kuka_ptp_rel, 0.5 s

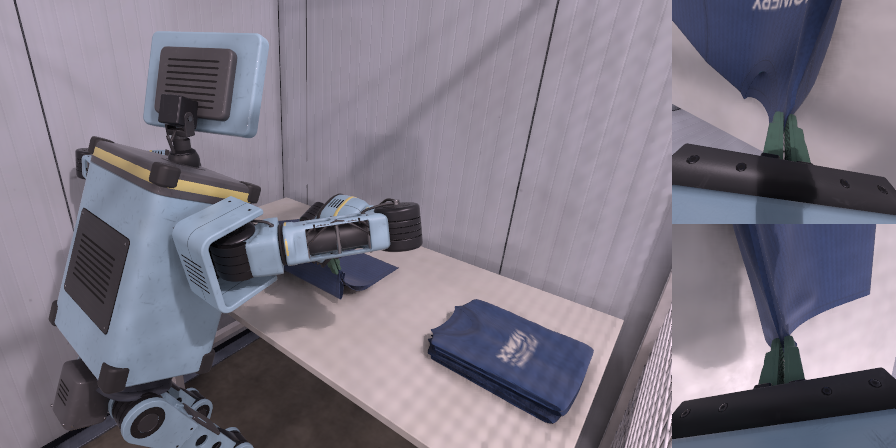R joints 123 42 -112 129 61 -74 2, 454 -166 927, 41 -1 -91, 91 2 41, 4. L joints -6 91 19 119 72 -60 -56, 450 461 928, 41 0 -91, -91 0 -41, 4. Torso joints 435. Base. Camera -365 -880 1560, 69 60 -41, 67 -74 2

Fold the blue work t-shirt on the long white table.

R: PTP_REL {A1 -5.28, A2 -0.25, A3 -4.55, A4 6.02, A5 -11.38, A6 -1.31, A7 9.31}
R: GRIP(0.0)
L: PTP_REL {A1 -4.24, A2 -15.98, A3 4.41, A4 5.34, A5 -10.81, A6 -5.93, A7 -4.52}
L: GRIP(6.2)
